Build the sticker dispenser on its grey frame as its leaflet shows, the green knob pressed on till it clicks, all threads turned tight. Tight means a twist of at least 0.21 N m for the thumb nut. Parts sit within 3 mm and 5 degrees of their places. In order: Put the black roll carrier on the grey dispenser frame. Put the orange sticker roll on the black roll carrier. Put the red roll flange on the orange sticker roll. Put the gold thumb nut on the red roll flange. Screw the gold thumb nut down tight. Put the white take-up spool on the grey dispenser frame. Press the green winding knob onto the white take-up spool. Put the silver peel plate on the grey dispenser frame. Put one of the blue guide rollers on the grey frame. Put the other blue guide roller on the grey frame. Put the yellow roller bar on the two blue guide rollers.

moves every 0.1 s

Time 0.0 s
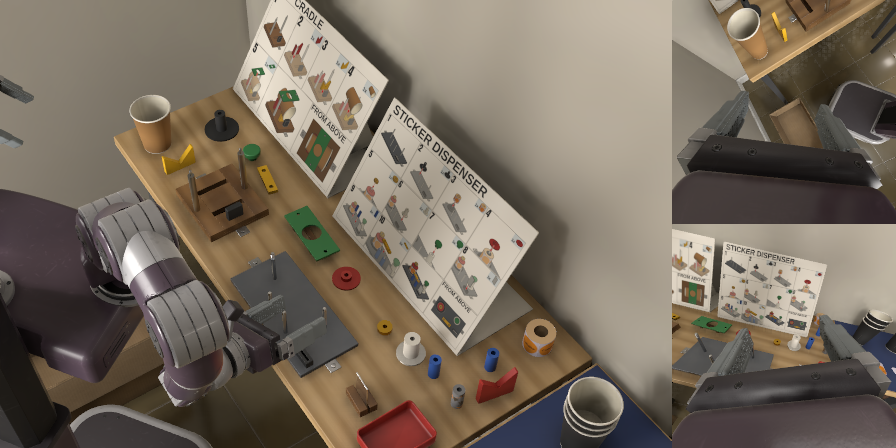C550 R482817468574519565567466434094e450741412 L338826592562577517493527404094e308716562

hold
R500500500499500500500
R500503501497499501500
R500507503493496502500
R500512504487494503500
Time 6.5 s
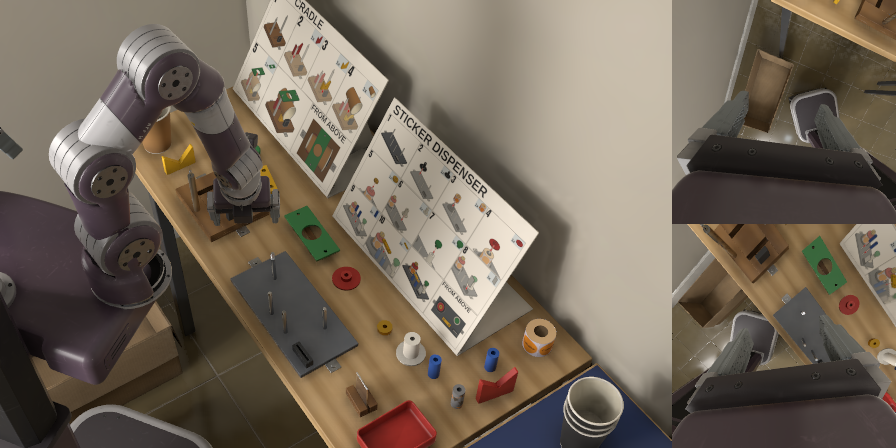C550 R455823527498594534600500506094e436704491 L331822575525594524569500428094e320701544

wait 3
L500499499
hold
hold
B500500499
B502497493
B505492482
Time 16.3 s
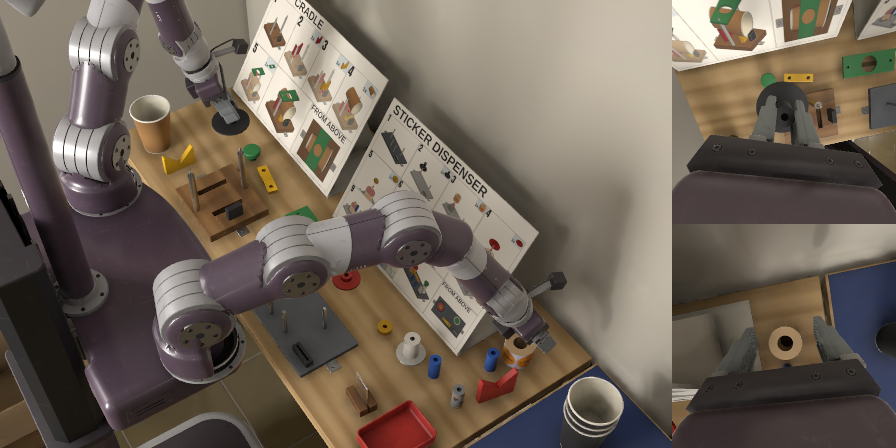C550 R587857488542586527554500416078e519753461 L442833602533594506517501401024e413715573

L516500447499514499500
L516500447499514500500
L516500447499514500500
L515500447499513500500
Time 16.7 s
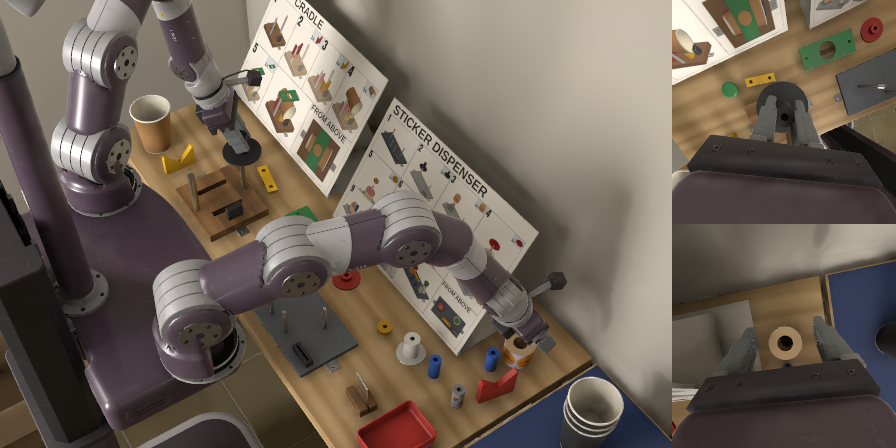C550 R587857488542586527554500416078e519753461 L448833583534594500499501400024e419712564

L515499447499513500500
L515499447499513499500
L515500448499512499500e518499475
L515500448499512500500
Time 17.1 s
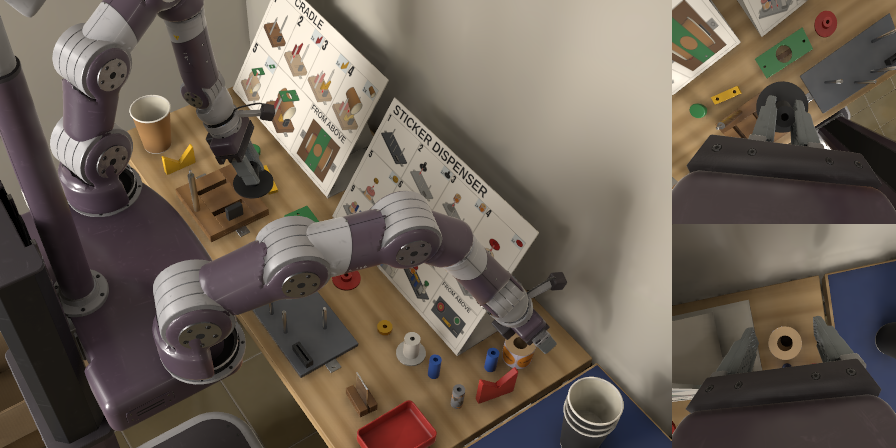C550 R587856488542586528554500416078e519753461 L456833558533594493478500402024e426711552

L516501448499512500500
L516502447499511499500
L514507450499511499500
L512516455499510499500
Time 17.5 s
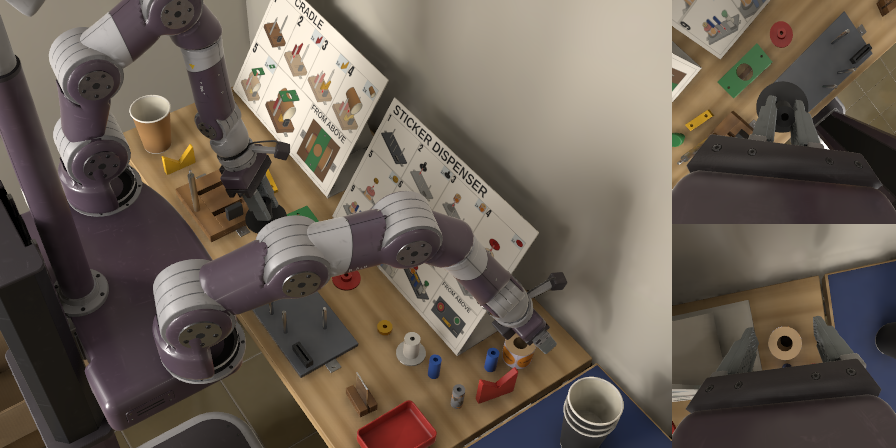C550 R587857488542586528554500416078e520753461 L462834538531594488464500407024e432712538

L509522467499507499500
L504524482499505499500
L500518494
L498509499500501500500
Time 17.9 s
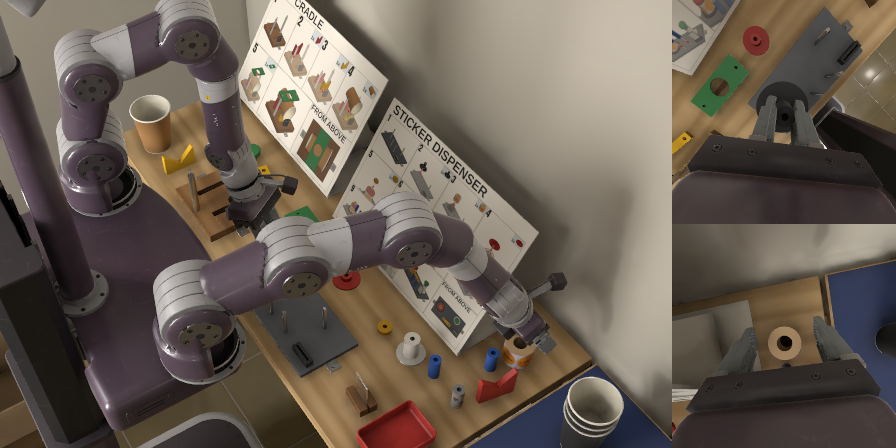C550 R587857488542586528554500416078e520753461 L466844527531594484455500411024e439721534

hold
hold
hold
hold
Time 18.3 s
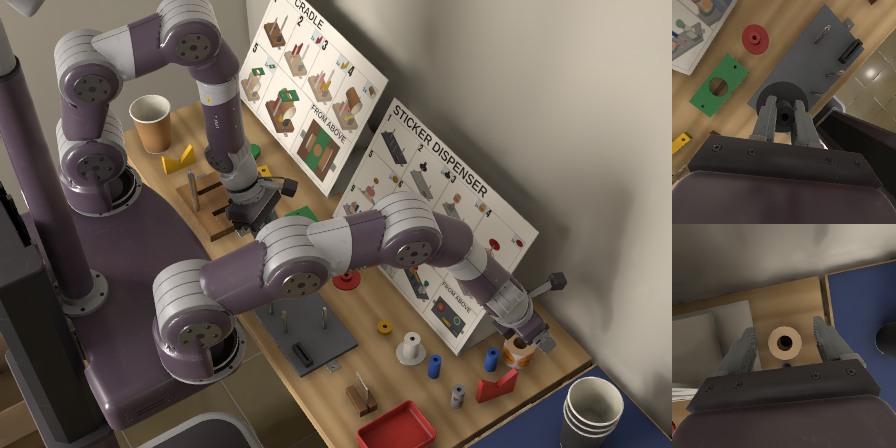C550 R587857488542586528554500416078e520753461 L466845527530594485455500411024e439722534

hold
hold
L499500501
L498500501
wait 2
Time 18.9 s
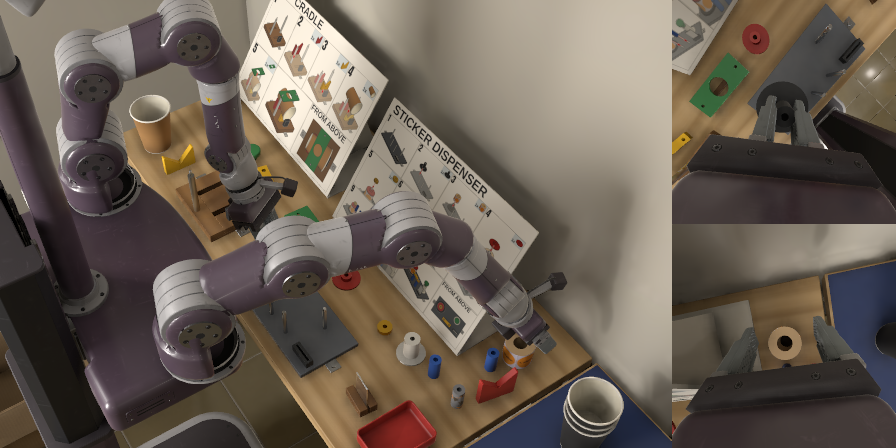C550 R587857488542586528554500416078e520753461 L466845527530594485455500411024e439722534

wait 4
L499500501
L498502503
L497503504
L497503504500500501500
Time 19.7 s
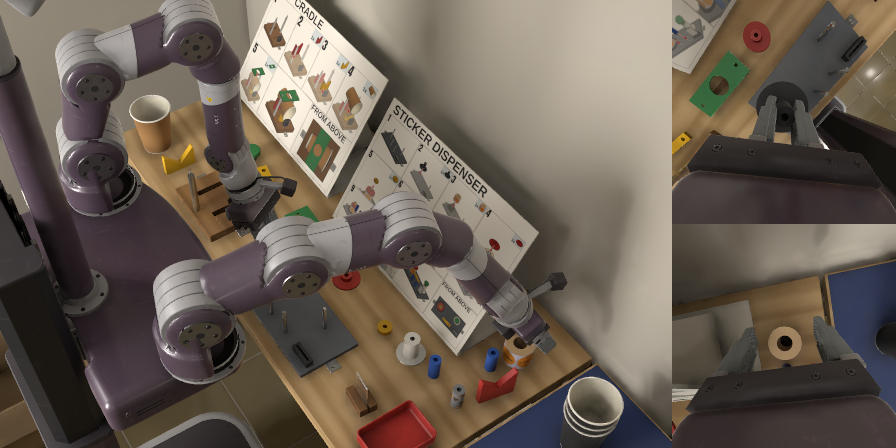C550 R587857488542586528554500416078e520753461 L465846528530594484455500411024e439723535

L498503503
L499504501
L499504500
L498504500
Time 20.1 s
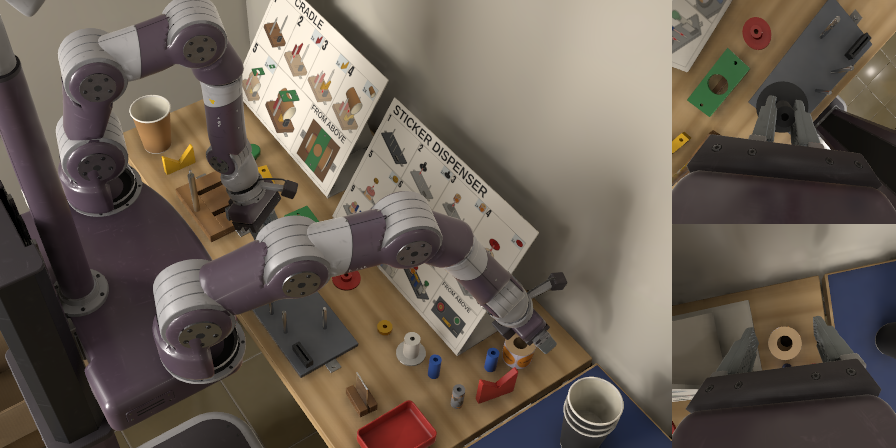C550 R587857488542586528554500416078e520753461 L465848529529594484455499411024e440725536

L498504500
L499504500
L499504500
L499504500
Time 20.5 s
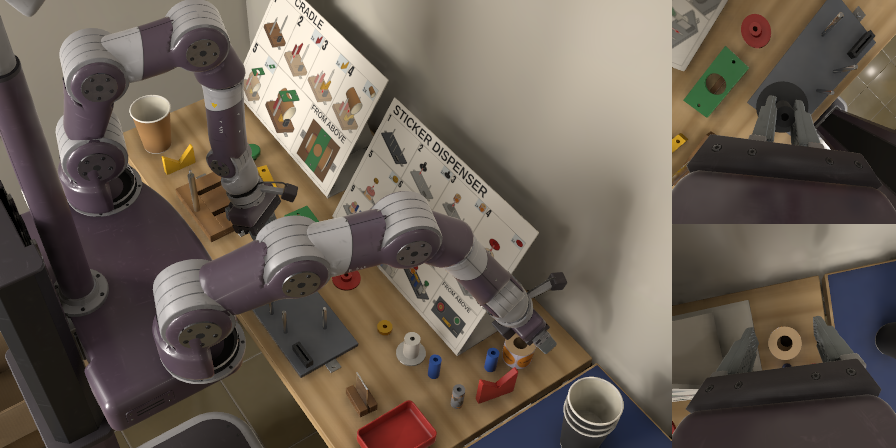C550 R587857488542586528554500416078e520753461 L465850529529594484455499411024e441727536

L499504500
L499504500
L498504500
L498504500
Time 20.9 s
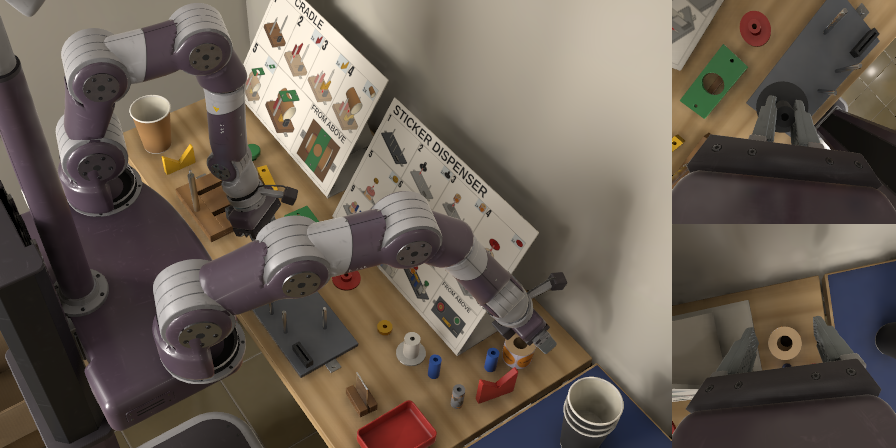C550 R587857488542586528554500416078e520753461 L465853529529594484455499411024e442729536

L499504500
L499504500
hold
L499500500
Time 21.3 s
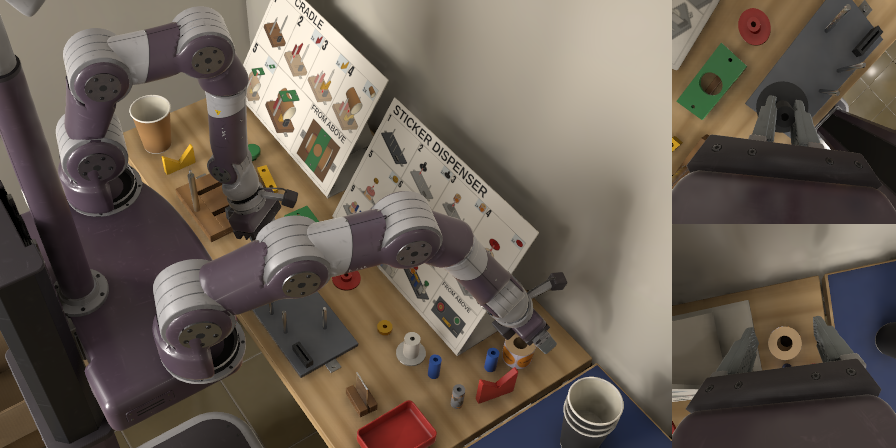C550 R587857488542586528554500416078e520753461 L465854529529594484455499411024e443731537

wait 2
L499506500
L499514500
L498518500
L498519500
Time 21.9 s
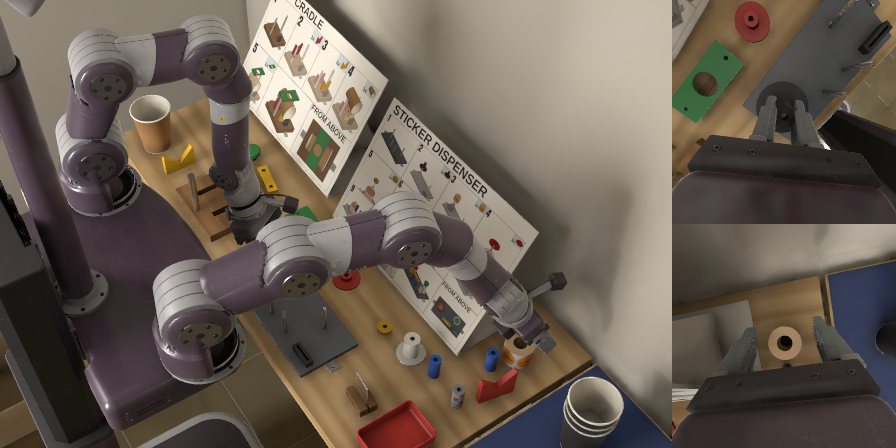C550 R587857488542586528554500416078e520753461 L465860529529594484455499411024e445736537

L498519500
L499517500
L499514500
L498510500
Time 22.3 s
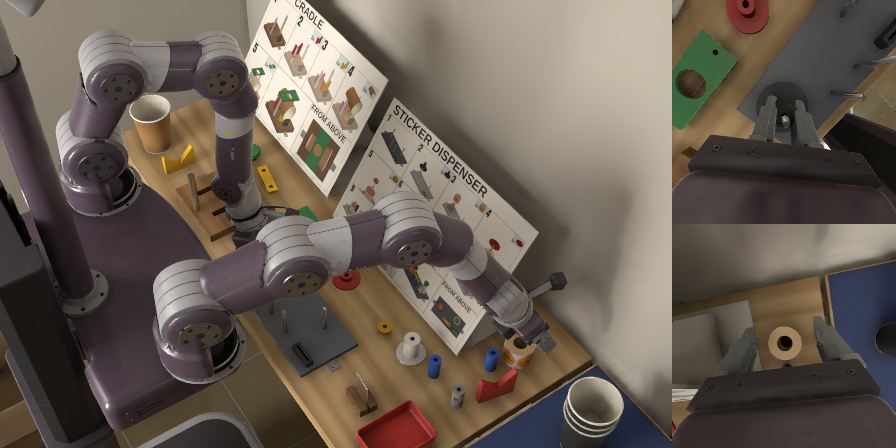C550 R587857488542586528554500416078e520753461 L465867529529594484455499411024e447744538

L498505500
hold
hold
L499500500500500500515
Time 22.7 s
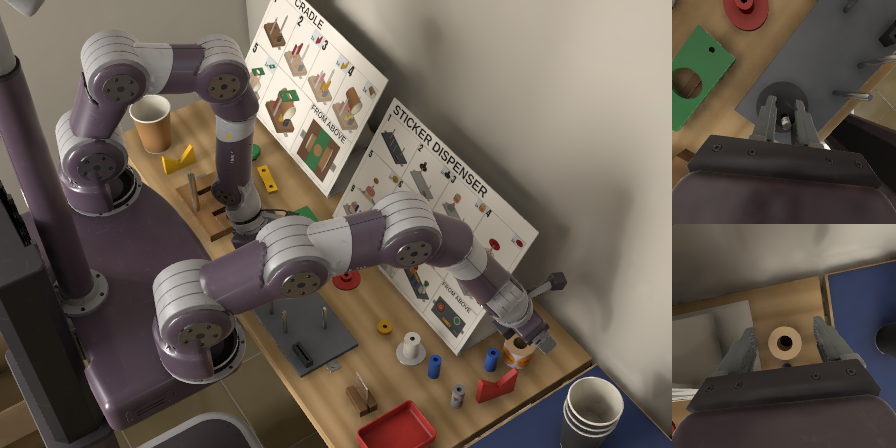C550 R587857488542586528554500416078e520753461 L465869529530594484455499411024e447745538

hold
hold
hold
R496496498499498500500 L497493501
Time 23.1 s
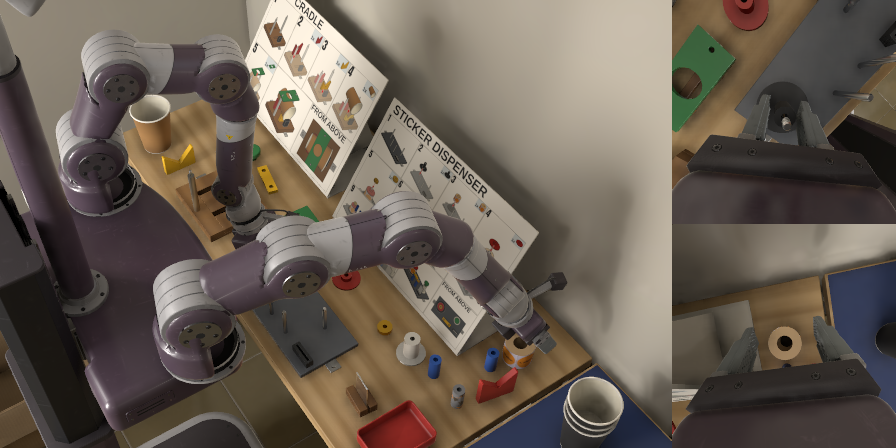C550 R587857488542587527555500416078e520753461 L465869529529594484455499411039e447745538

R491492495499494501500 L494482503500499499500
R485490491499490502500 L489470507500496499521
R479491486498486503500 L484460513500491500500
R480497486498486503500 L481457520500488500500
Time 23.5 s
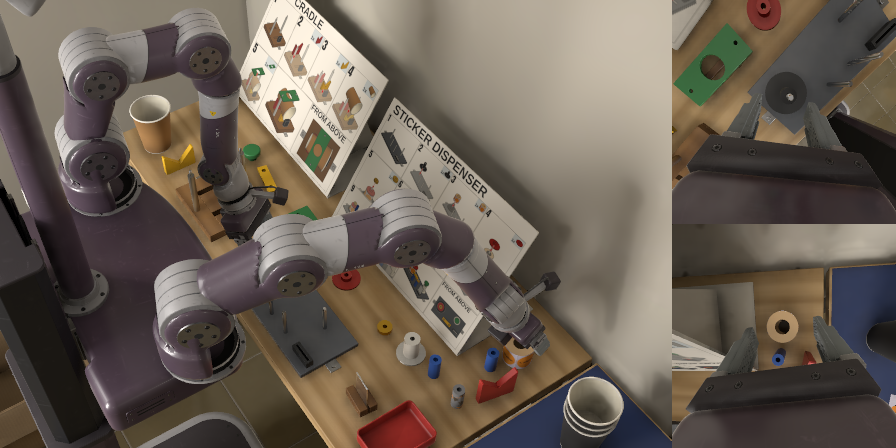C550 R582853484536588531566500425078e519748457 L461857532531594487461500408060e440733539

R484505490498489503500 L479459526500486500500
R490508495498492502500 L478463532500484500500
R496505499 L477468537500484501500
R499501501 L476471541500484501500
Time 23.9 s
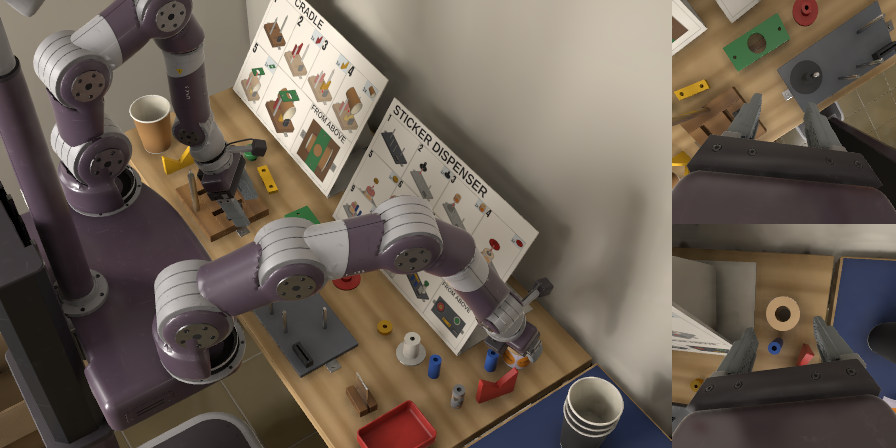C550 R578856481530590532574500433078e519749455 L452841545534594494482500402060e426718545

L476473543500484500500
L476476544501484500500
L477479544501486501500
L481486538501489501500
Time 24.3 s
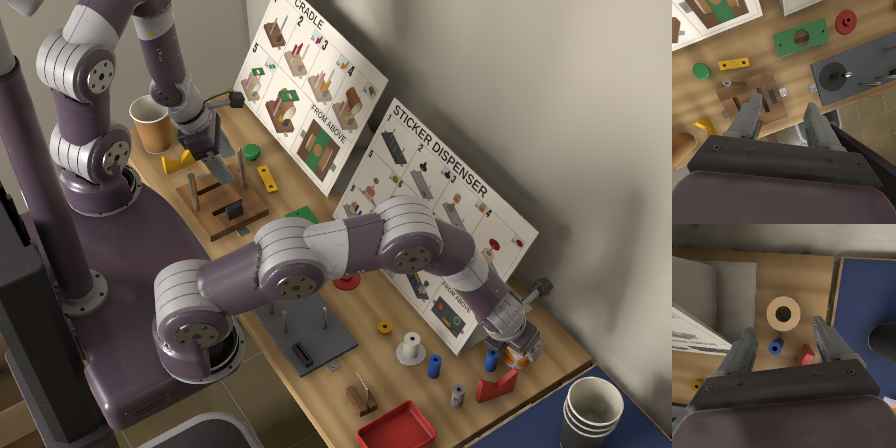C550 R578856481529590532574500433078e520749455 L441829565535594502506500400060e414708552

L489498528501492501500
L495504517500495501500
L498502507
L499499502501499500500
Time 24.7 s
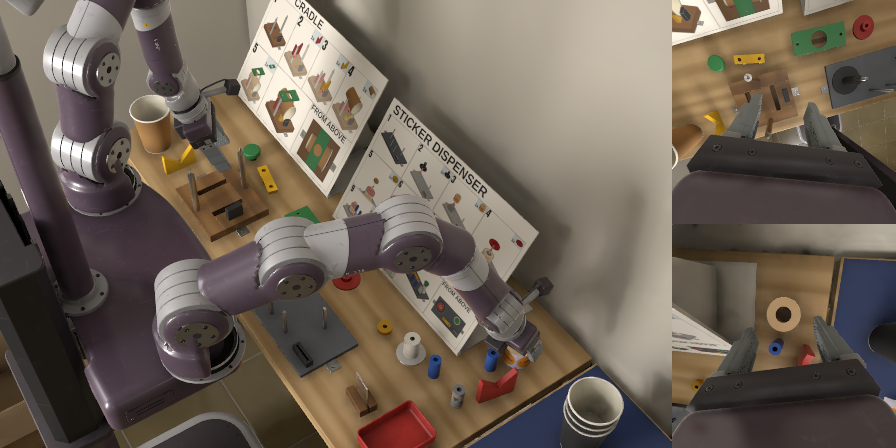C550 R578856482529590532574500433078e520749455 L440830572534594503512499401060e413708557

L499499500
hold
hold
R502509503
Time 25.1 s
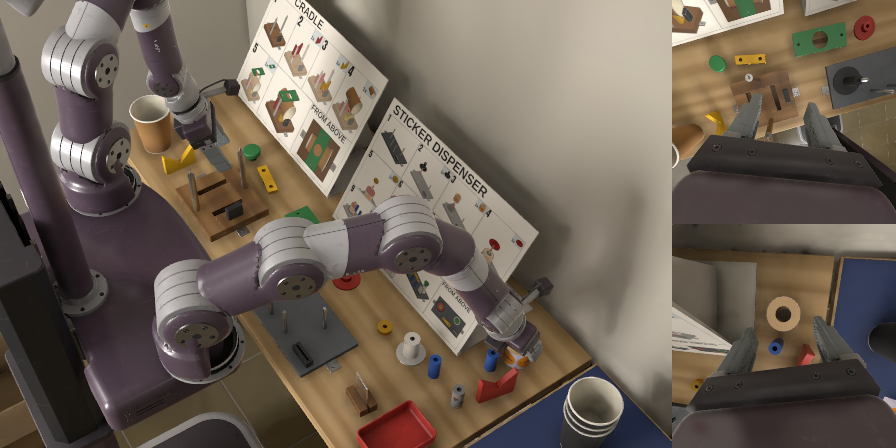C550 R578856482530590532574500433078e520749455 L440830572534594505513500401060e412708556

R505519506
R508526508
R510528510
R508525509
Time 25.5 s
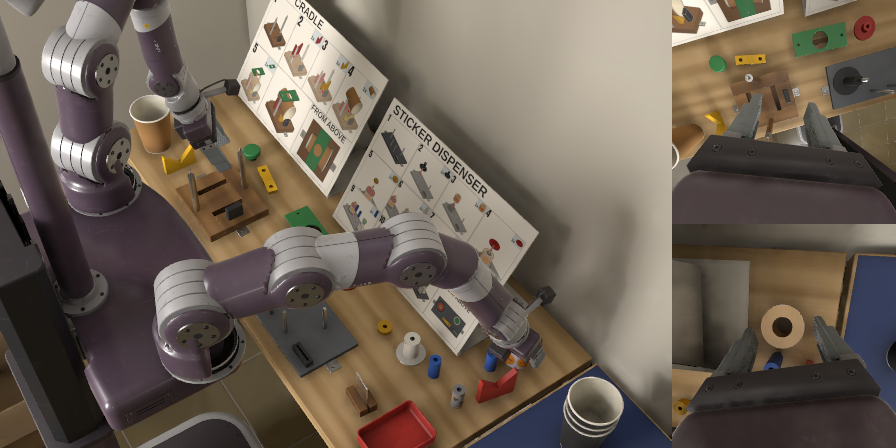C550 R581868486529590532574500433078e522760457 L440830572534594505513500401060e412708556

R506519507
R503510504
R501503502
hold
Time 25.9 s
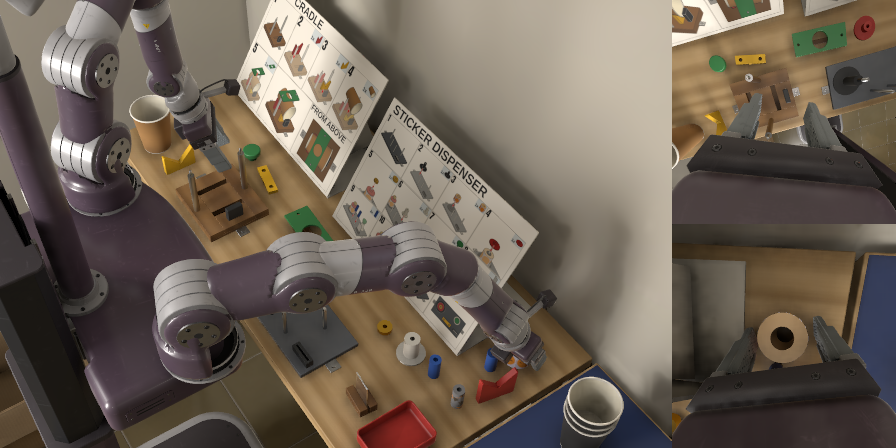C550 R583872487529590532574500433078e522767458 L440830572534594505513500401060e412708556

hold
hold
R500499500500500500460
R499499500500500500460
R499499499500500500460
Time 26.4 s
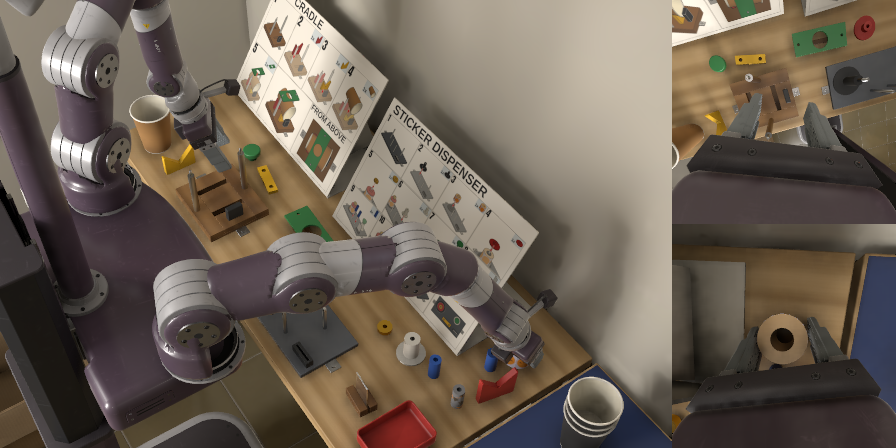C550 R583872487529590532574500433055e522767459 L440830572534594505513500401060e412708556

R499500499500500500460
R499499500500500500490
R499499500500500500490
R499493500500499500490
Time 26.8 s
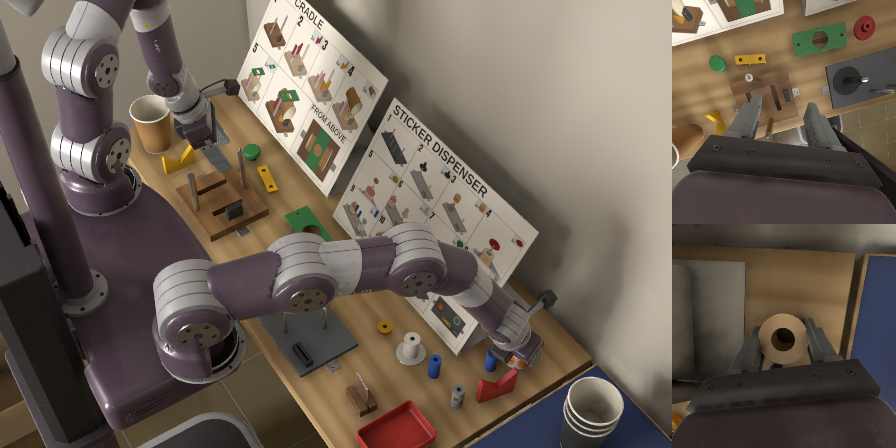C550 R583872487529590532574500433056e522767459 L440830572534594505513500401060e412708556

R499481499500498500500
R497467498500496500500
R493455497500494500500
R484454492500492500500
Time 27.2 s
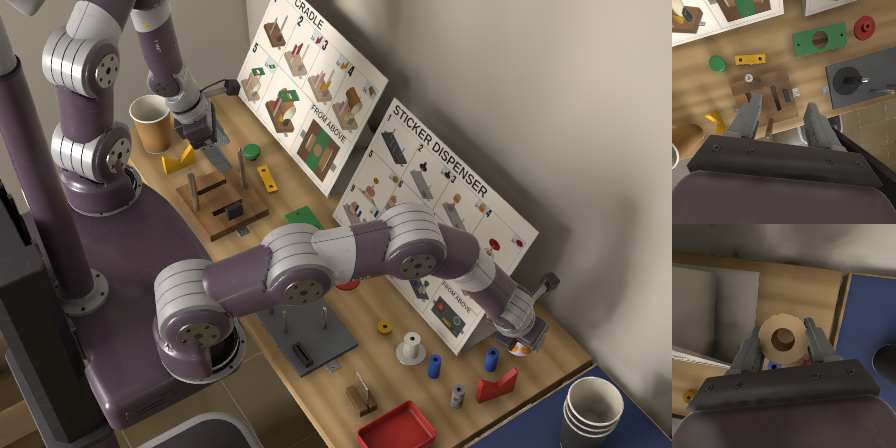C550 R581857486528590534579499438056e521755457 L440830572534594505513500401060e412708556

R473461484500490501500
R463472481501489501500
R454486483501489501500
R448494491500489501500
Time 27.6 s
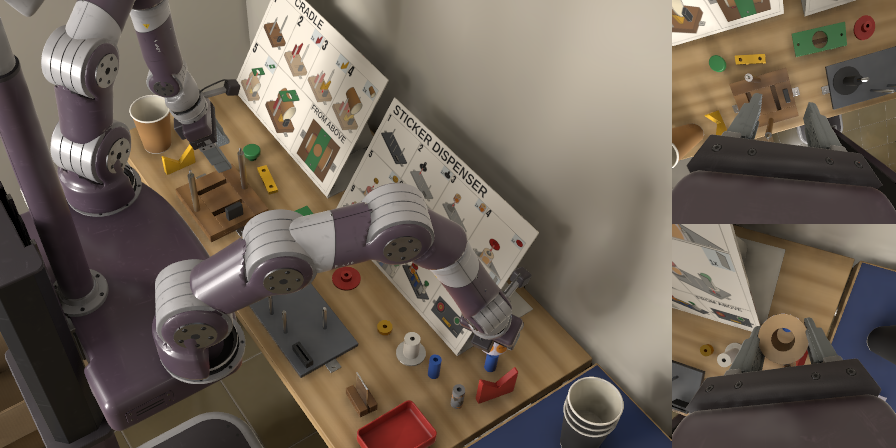C550 R567848480523590538586499450056e516739452 L440830572534594505513500401060e413708556

R446496504500488501500
R446495516500487501500
R448495522500488501500
R449494526500488501500e484487518
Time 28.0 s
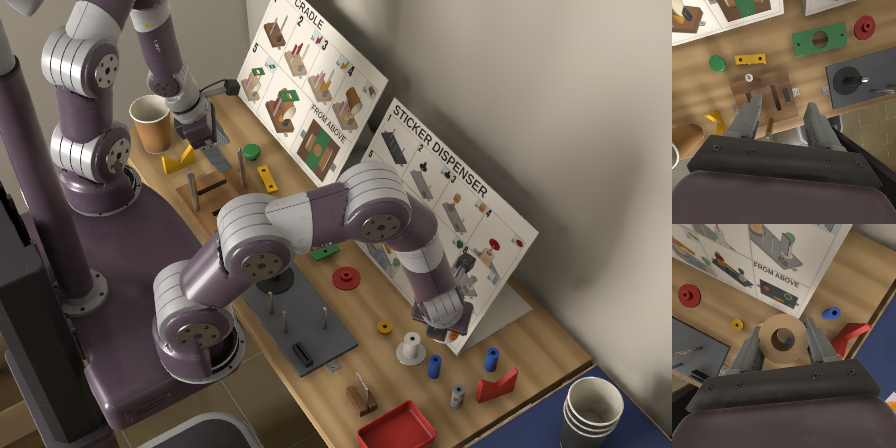C550 R543846486515590541594500467056e508732455 L440830572534594505513500401060e413708556

R450494527500487501500
R451494527500486500500
R451494527501487500500
R450494527501487501500
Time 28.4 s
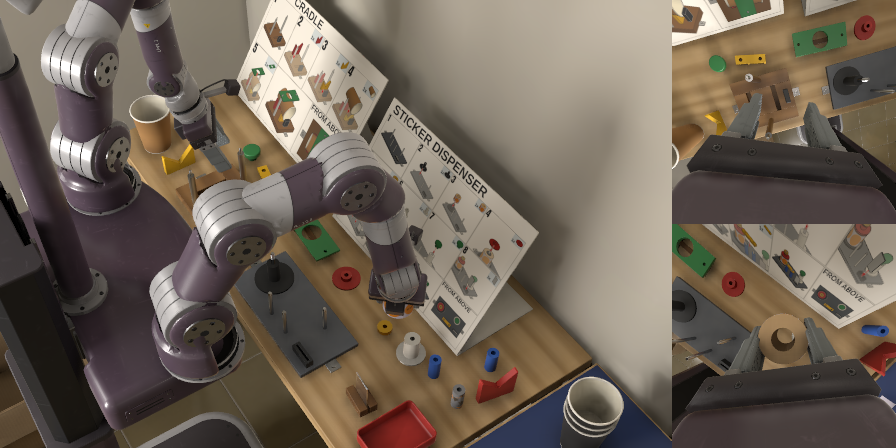C550 R525844497508590543599499483056e499727463 L440830572534594504513500401060e413708556

R450494527501487501500
R452494527500488501500
R452494527500488501500
R451494526501487501500
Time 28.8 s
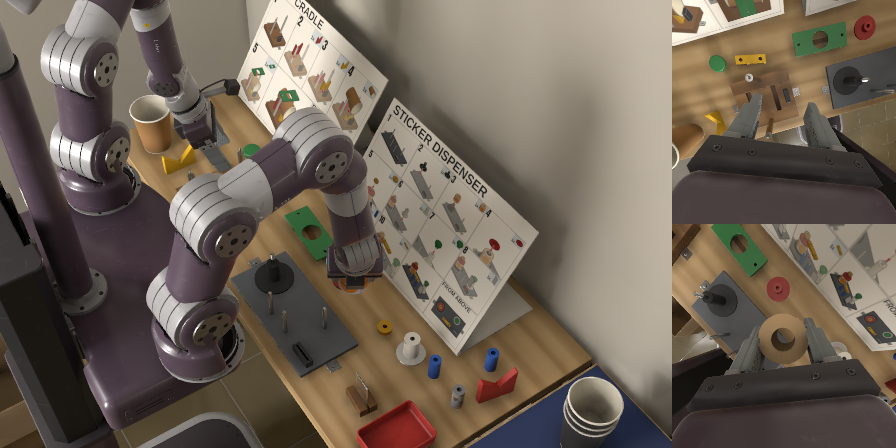C550 R504842509500590543600500501056e488724472 L440830572534594505513500401060e413708556

R452494526501488500500
R452494526501489500500
R451494526501489501500
R452496525500489501500
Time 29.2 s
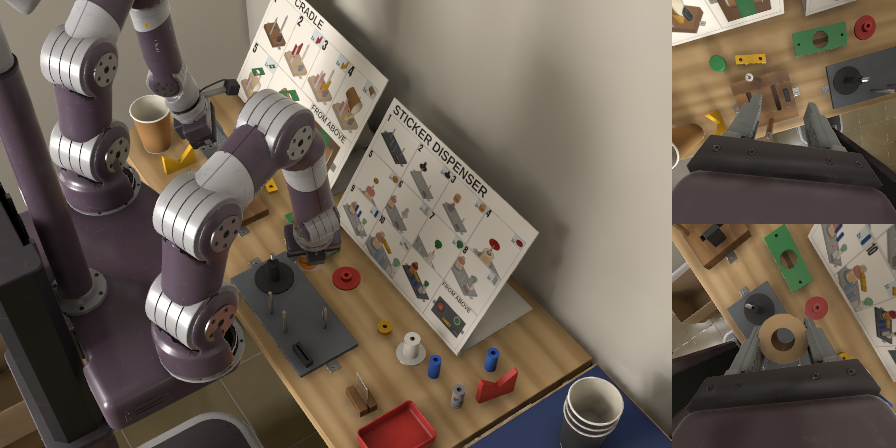C550 R481839522492590543598499520056e475722479 L439830572534594505513500401060e413708556

R452498526500490501500
R460509522501492501500
R473526514501494501500
R486533506e498531518
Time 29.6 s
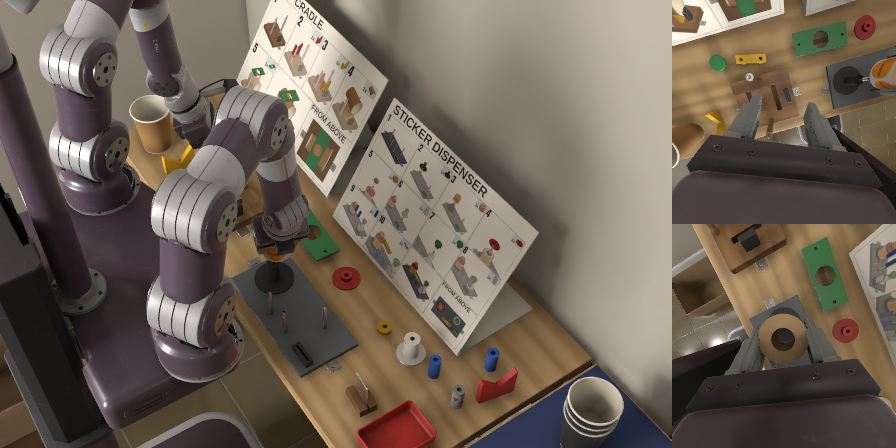C550 R466847531487590541595500530056e466727487 L439830572534594505513500401060e413708556

R494530501501499500500
R498520500
R500509499
hold
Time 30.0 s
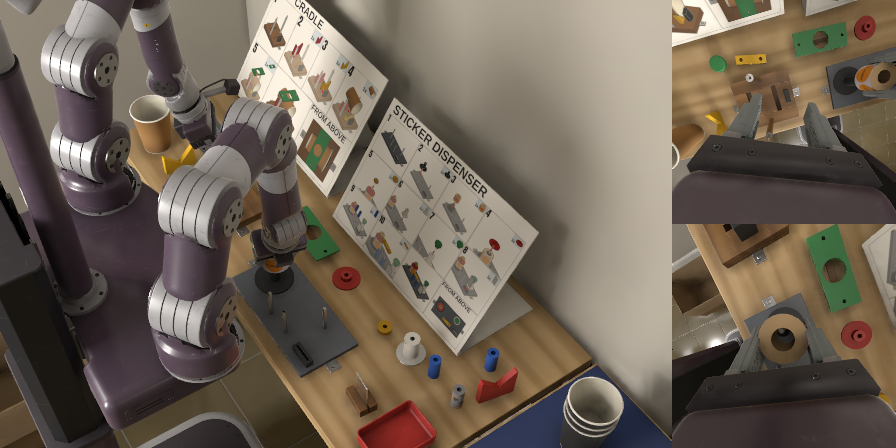C550 R466854531486590542595500531056e467736491 L440830572534594504513500401060e413708556

hold
hold
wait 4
R498500500
R497500501
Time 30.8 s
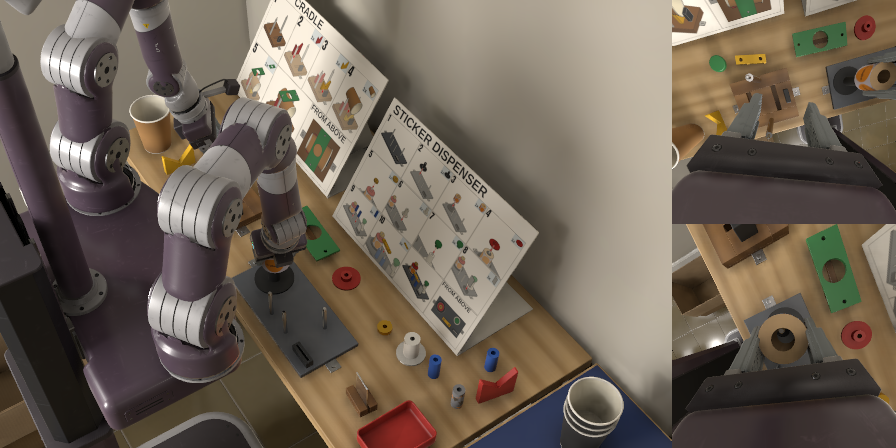C550 R466855531486590542595500531056e467736491 L439830572534594504513500401060e413708556

R496500502
R496501503
R497502502
R499503500
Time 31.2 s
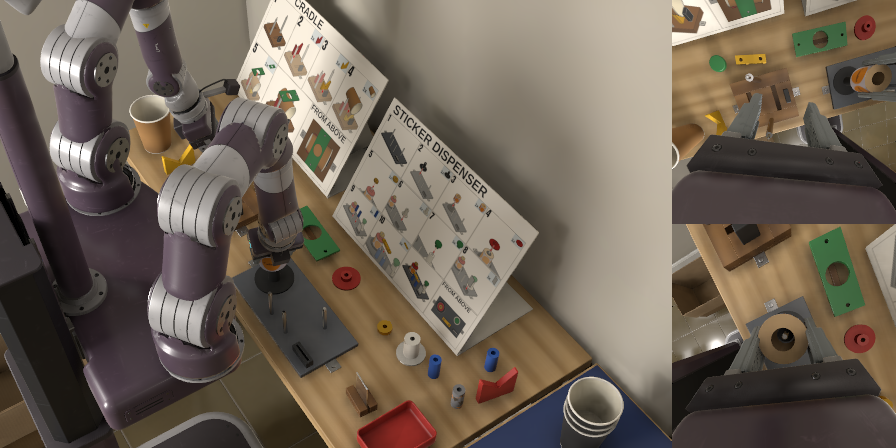C550 R464855533487590542595500531056e465737492 L439830572534594504513500401060e413708556

R500504499
R500504499
R500504498500500499500
R500504498
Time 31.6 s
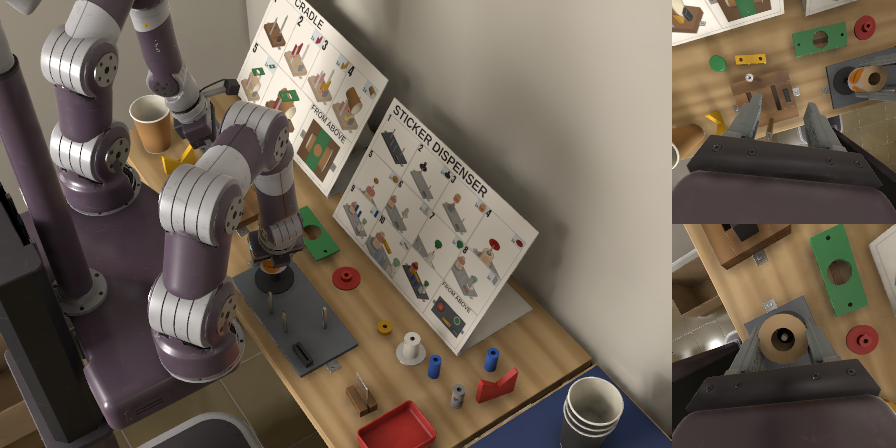C550 R464858533487590541595500531056e466739493 L439830572534594504513500401060e413708556

R500504499
R499504499
R499502499
R500500499
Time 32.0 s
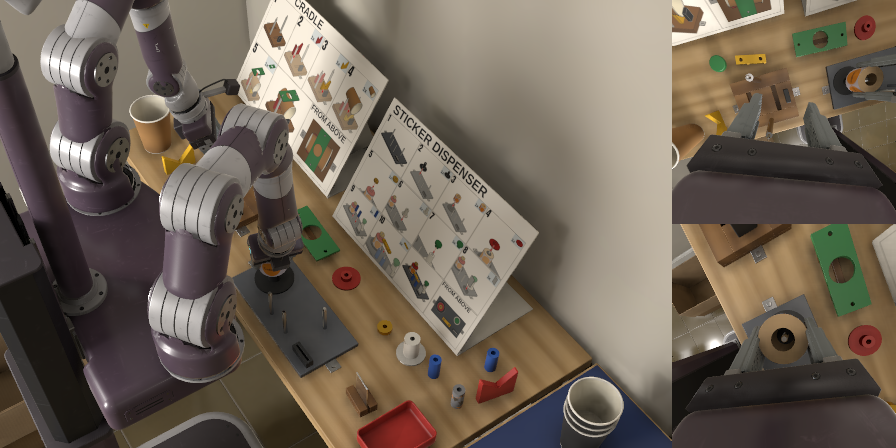C550 R464860533487590541595499531056e465741493 L439830572534594504513500401060e413708556

hold
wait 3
R500506499
R500513499
R500517499
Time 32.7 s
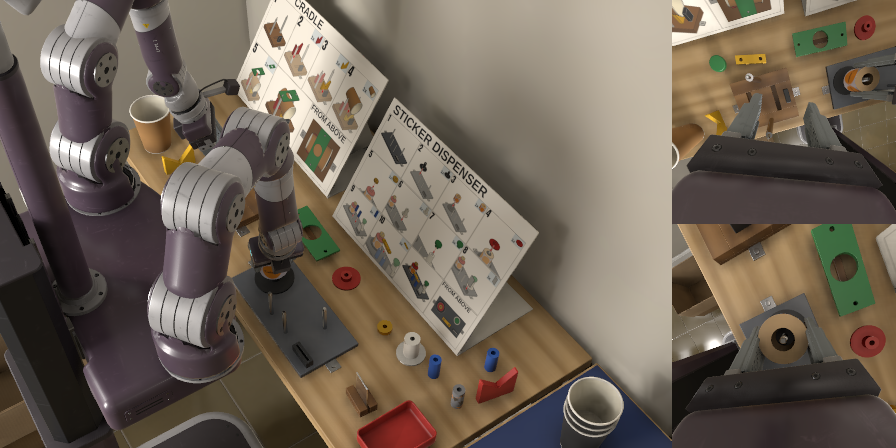C550 R464863533487590541595499531056e466743494 L439830572534594504513500401060e413708556

R500517498
R500513498
R500508499
R499504498
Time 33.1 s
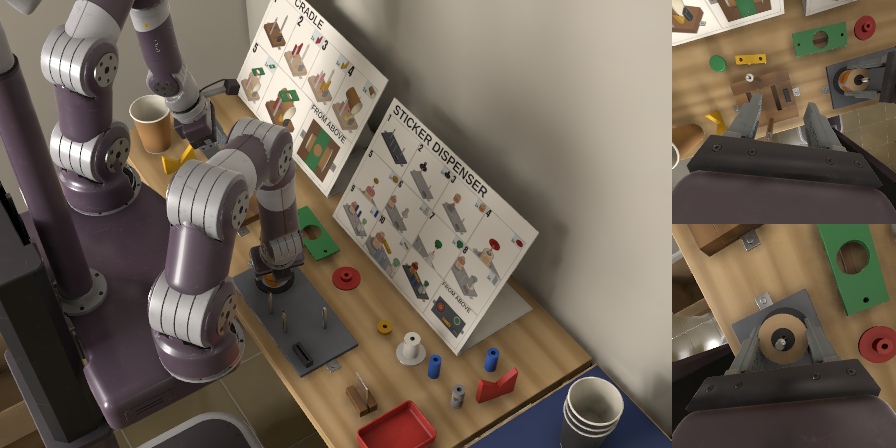C550 R464869533487590541595499531056e466749495 L439830572534594504513500401060e413708556

hold
hold
R500500499
R500500499500500500515
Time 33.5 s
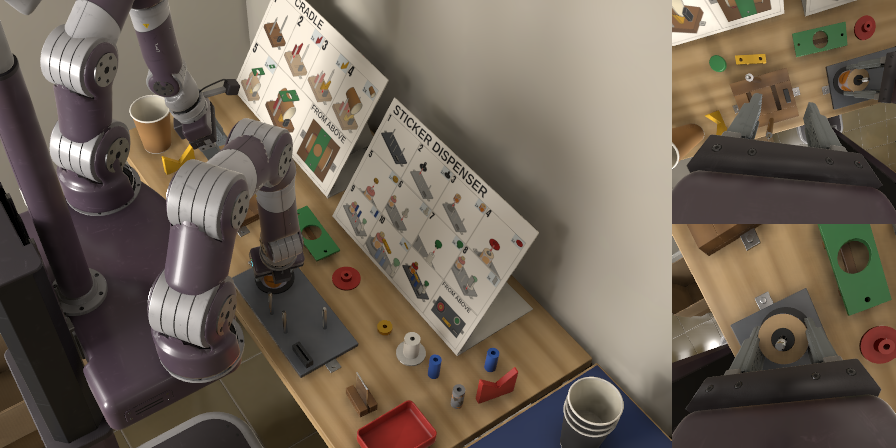C550 R464869533487590542595500531056e467750495 L439830572534594504513500401060e413708556

hold
hold
hold
R500498498 L501498497
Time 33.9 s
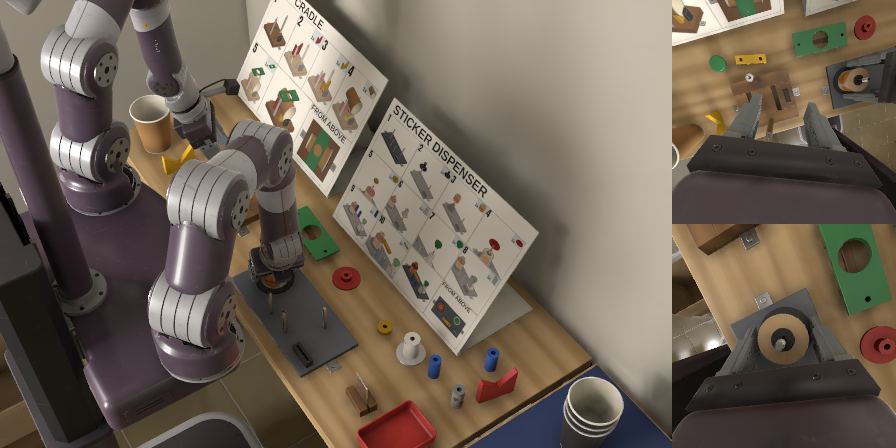C550 R464870533487590542595500531071e467750495 L439830572534594504513500401060e413708556

R501489494500501500500 L506495492500502500500
R503479489500502500494 L513494486500504500484
R508470481500505500500 L525503478500507500500
R513466472499509500500 L535514473500510501500e531513493
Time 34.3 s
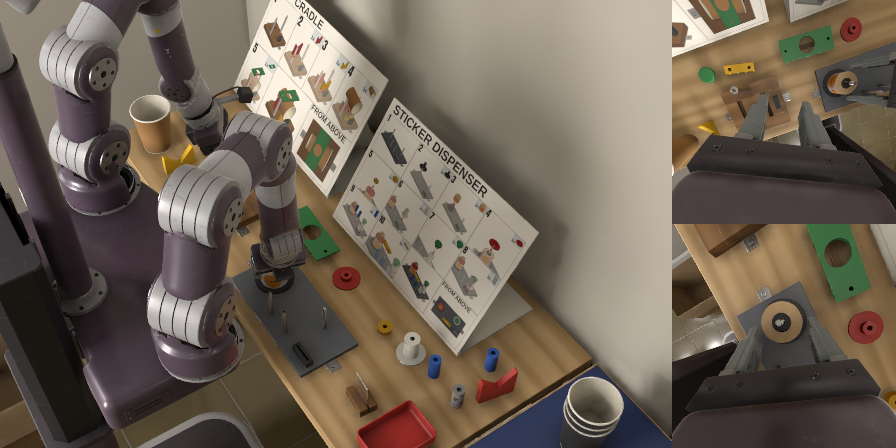C550 R467859527490590542597499525065e467742491 L448831565534594502505500400044e417708553

R518467466498512500500 L540520471500511501500e537519494
R521471463498513500500 L541522472500512500500
R523476461498514500500 L540523472500513500500
R525479459498515500500 L540523472500513500500
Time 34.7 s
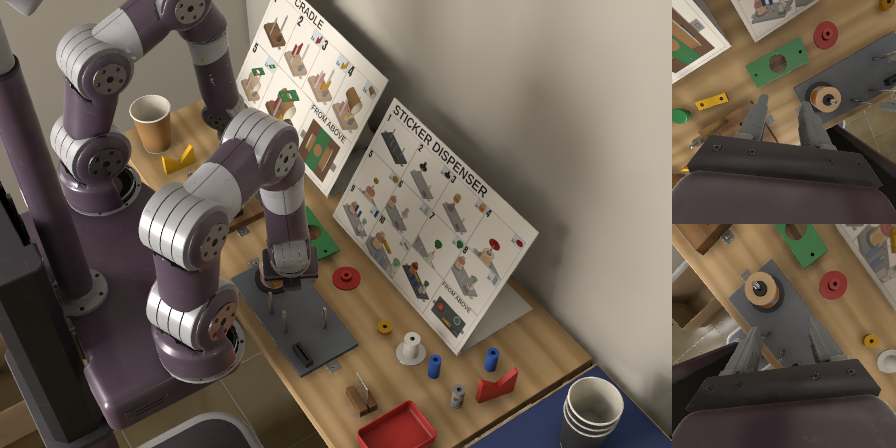C550 R476847511498591542600500505065e469728477 L465841553531595496487500401044e433717549

R525481458497515500500 L540523472500513500500
R526482457497516500500 L540523472500513500500
R526482458497516500500 L540523473500512500500
R525482458497516500500e509480473 L540523474500512500500e520514492
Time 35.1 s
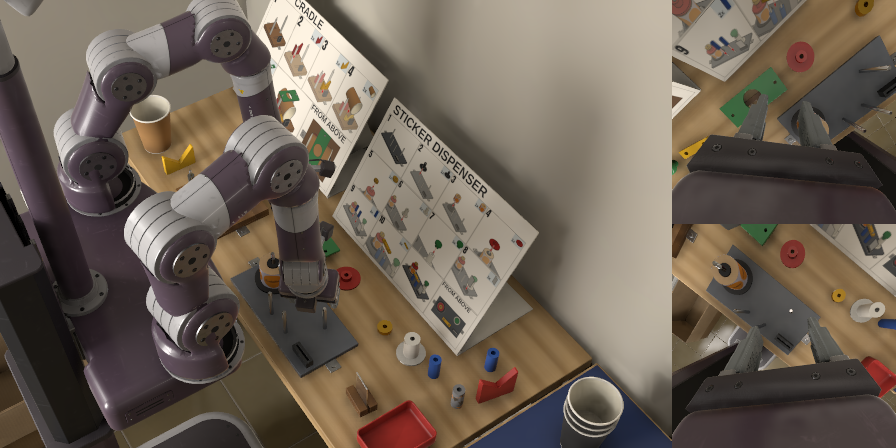C550 R486840495506592539599500485065e473719464 L481851543529595491471500404044e449728543

R526482459497516500500 L538524475500512500500
R525482458497516500500 L536526476500510500500
R525482458498515500500 L528524482500507500500
R526482458498514501500 L519520488500505499500
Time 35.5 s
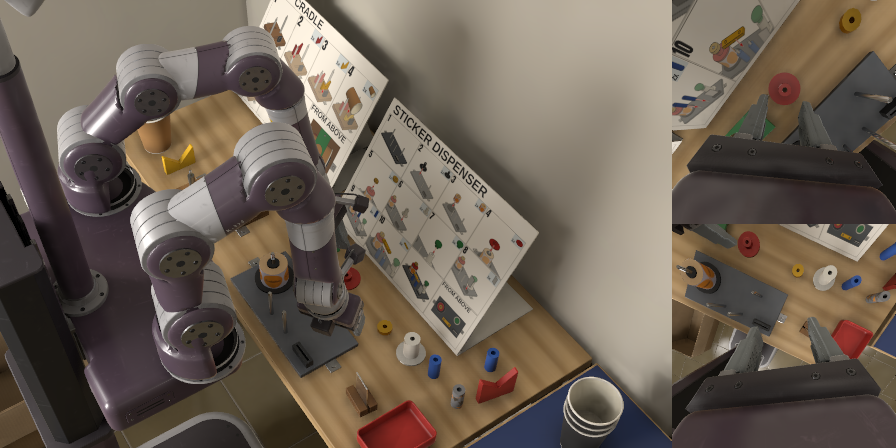C550 R499832474514593534592501460065e476711452 L496863532526596487456500410044e461740537

R526484460498513501500 L510512495500503499500
R525488462498512500500e505493488 L503505499e509505501
R519497473498509500500
R513505485498506500500
